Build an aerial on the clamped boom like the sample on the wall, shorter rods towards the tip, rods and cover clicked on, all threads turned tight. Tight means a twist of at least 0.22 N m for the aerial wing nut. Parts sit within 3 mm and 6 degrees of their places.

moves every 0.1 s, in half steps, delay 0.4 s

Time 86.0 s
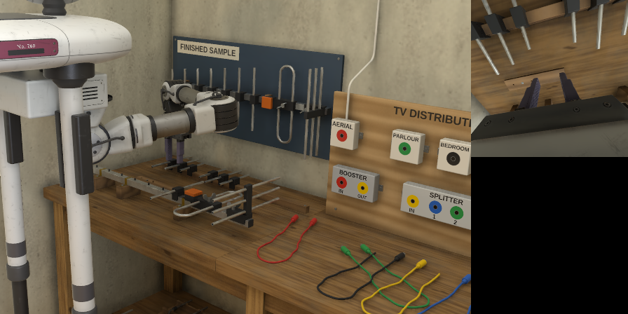C516 R455640749500600499575499434040e491583667

R489514597
R490520583
R494526560
R496530538
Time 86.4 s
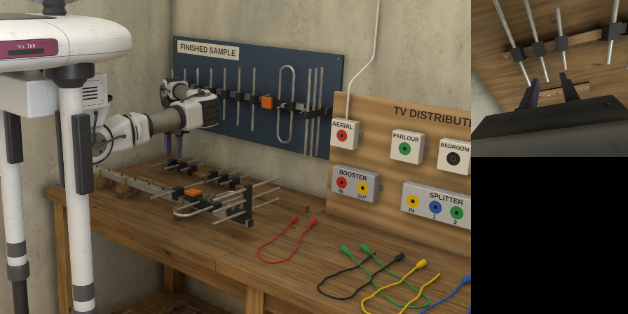C516 R452642772500600499575499434040e477585686

R500522518
hold
hold
hold
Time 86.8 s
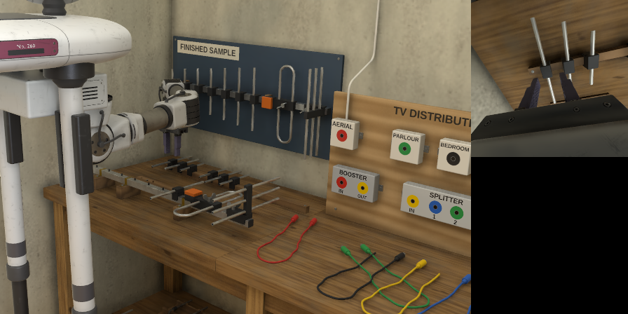C516 R450646785500600499575500434040e465588697

R502512498
R502526498
R502532498
R500528500500502500460
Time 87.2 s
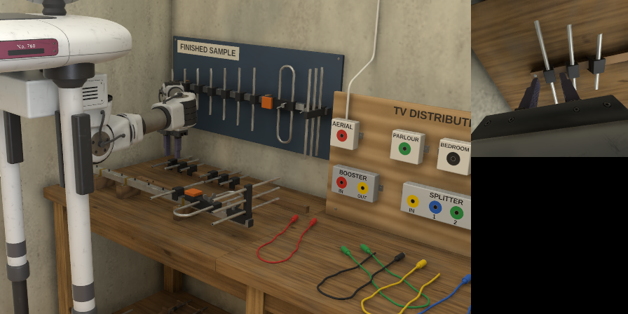C516 R451648786500600500575500434040e464589697

R500520500
hold
hold
hold
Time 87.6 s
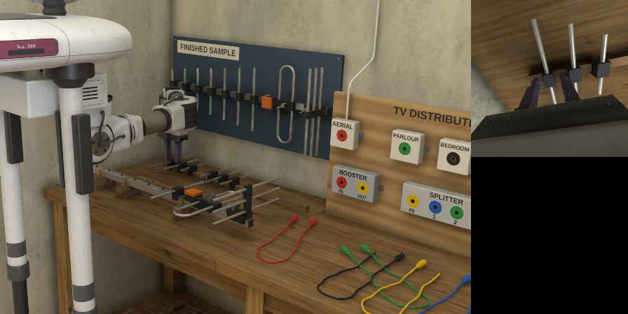C516 R451653786500600500575500433040e465591697

R500500500
hold
hold
R500476498
